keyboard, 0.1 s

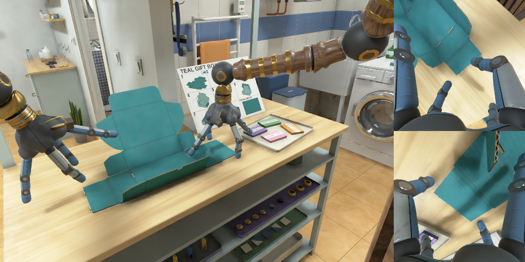R 82 500 880, 0 100 0, -55 0 84, 157, tips 0 -88 179, 146 0 158, 0 88 179, -143 0 160. L -361 400 604, 34 91 23, 55 1 -84, 75, tips 0 51 182, 140 0 163, 0 -44 181, -141 0 162. Base. Camera 1377, -2 44 90, 100 4 0

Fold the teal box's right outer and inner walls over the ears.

L> z30 thumb 0 9 0 index -5 0 4 middle 0 -5 1 ring 5 0 3
